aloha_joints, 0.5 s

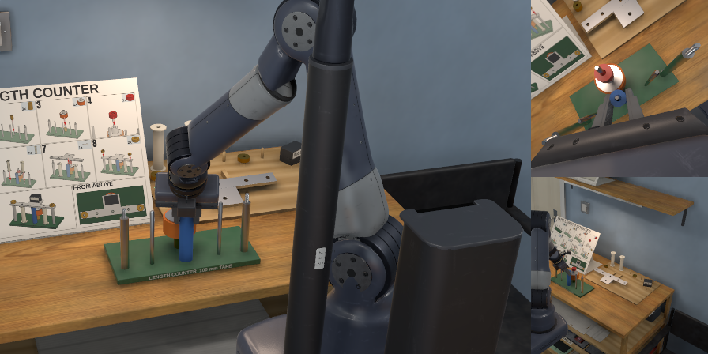R joints -40 24 112 -48 35 96, 425 183 969, 50 -15 -86, -29 -96 0, 25. Torso joints 526. Base. Camera -951 588 1805, 82 -33 -46, -35 -94 6
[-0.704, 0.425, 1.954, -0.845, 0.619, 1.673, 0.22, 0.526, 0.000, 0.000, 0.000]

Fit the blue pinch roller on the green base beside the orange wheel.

[-0.701, 0.427, 1.952, -0.836, 0.620, 1.663, 0.32, 0.525, 0.000, 0.000, 0.000]
